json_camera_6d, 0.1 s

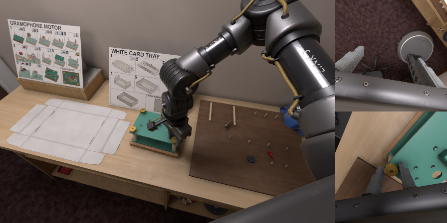R 27 108 619, 0 67 75, -61 -59 53, 33. L -510 207 266, 0 67 75, 96 -22 19, 110. Base. Head -17 48. Camera 647, 0 -67 -75
{"right": {"position": [0.027, 0.108, 0.619], "rotation": [-0.796, 0.452, -0.403, -0.606, -0.594, 0.529], "gripper": 0.033}, "left": {"position": [-0.510, 0.207, 0.266], "rotation": [-0.290, -0.713, 0.638, 0.957, -0.218, 0.192], "gripper": 0.110}, "base": [0.000, 0.000, 0.000], "head": [-0.294, 0.842]}

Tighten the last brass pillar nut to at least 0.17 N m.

{"right": {"position": [0.027, 0.108, 0.619], "rotation": [-0.759, 0.486, -0.434, -0.651, -0.567, 0.505], "gripper": 0.033}, "left": {"position": [-0.510, 0.207, 0.266], "rotation": [-0.290, -0.713, 0.638, 0.957, -0.218, 0.192], "gripper": 0.110}, "base": [0.000, 0.000, 0.000], "head": [-0.295, 0.842]}
